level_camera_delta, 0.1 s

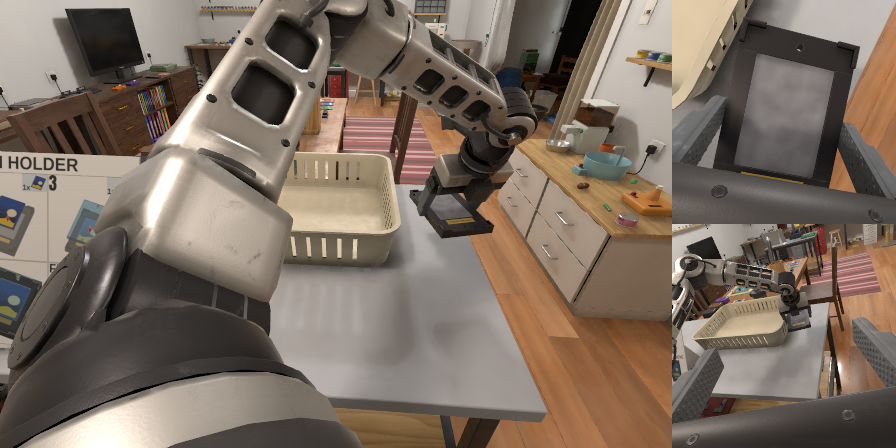R 347 6 -32, -23 15 96, 97 6 22, 110. L 210 312 537, -8 90 43, 98 0 18, 94. Base. Head 63 33. Camera 446, 0 55 84, 100 0 0

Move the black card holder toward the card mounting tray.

R500500500 L478448488498510500490 B500500500
